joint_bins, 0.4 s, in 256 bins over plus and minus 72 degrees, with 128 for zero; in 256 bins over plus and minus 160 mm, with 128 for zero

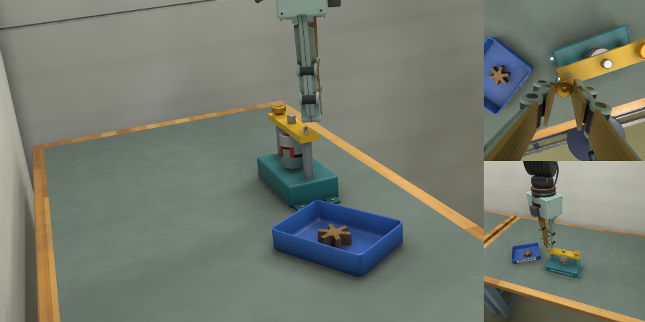R joints -1 34 105 0 42 -152, 771 12 184, -1 0 -100, -46 -89 0, 26. Torso joints 153. Camera 1197 1045 510, -25 -90 -35, -95 30 -10

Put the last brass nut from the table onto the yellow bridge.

129 130 127 128 127 107 25 128
